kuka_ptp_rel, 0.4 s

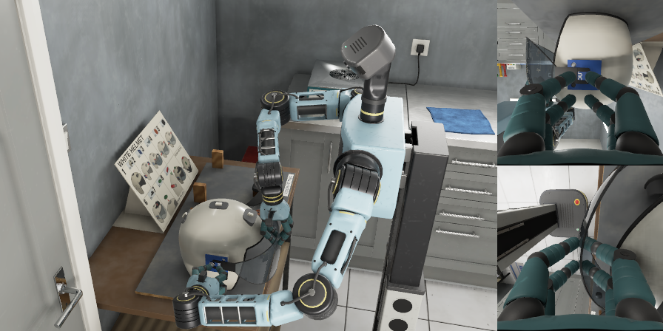R joints 86 1 -102 102 91 -78 101, 276 86 171, -15 -1 -99, 99 1 -15, 0, tips 19 -8 131, 19 9 130, -19 8 130, -19 -8 130. L joints 11 52 -18 75 -56 88 -12, 426 271 157, -1 -94 -34, 100 0 0, 11, tips 19 14 131, 19 -14 131, -19 -14 131, -19 14 131. Torso joints 831. Base. Camera 97 1342 1189, 18 -84 -52, -98 -22 1

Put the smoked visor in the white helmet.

R: PTP_REL {A1 2.47, A2 -1.72, A3 -1.89, A4 3.34, A5 -6.20, A6 0.00, A7 6.44}
R: GRIP(0.0)
R: SET_thumb({thumb_x 0.3, thumb_y -1.4, thumb_z 0.4})
R: SET_ring({ring_x 0.0, ring_y -1.0, ring_z 0.0})
L: GRIP(11.6)
